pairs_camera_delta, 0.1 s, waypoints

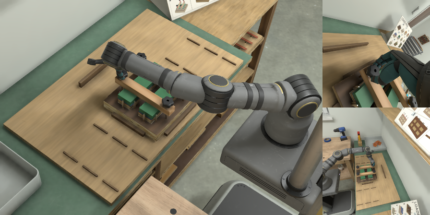R -133 -116 1608, -7 63 77, 26 -74 62, 25, tips 2 22 103, 17 58 105, 3 59 105. Base. Camera 1326, 6 -63 -78

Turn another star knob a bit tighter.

position x=+2 y=+0 z=-1 rotation rx=-0.2 ry=+1.3 rz=+1.6 grip=-15 thumb thumb_x=+15 thumb_y=+34 thumb_z=-15 index index_x=+0 index_y=-24 index_z=-9 middle middle_x=+0 middle_y=-13 middle_z=-5 | base forward=+0 left=+0 turn_left=+0.0
